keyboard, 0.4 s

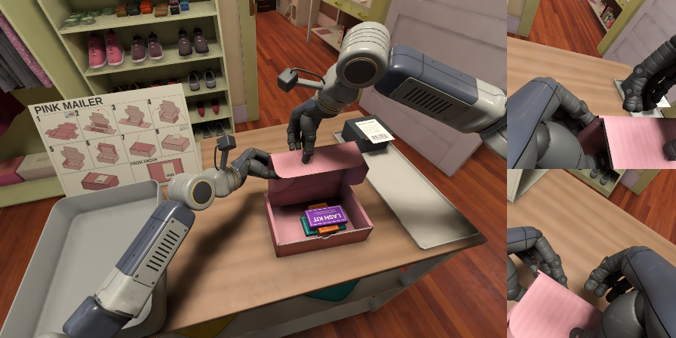R 87 366 393, -10 96 -28, -26 25 93, 45, tips 15 14 125, 21 74 125, 4 74 125, -13 75 121, -28 77 109. L 47 420 392, 91 41 8, 14 -12 -98, 13, tips 13 -23 124, 21 -50 124, 2 -52 124, -12 -53 121, -26 -53 109. Base. Camera 584, -4 73 68, 100 5 0

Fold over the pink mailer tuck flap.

R> x21 thumb 0 4 0 L> a6 f4 s9 i4 q1 z51 thumb 3 20 -1 index 0 -32 -1 middle 2 -26 1 ring -1 -22 1 little 0 -30 0
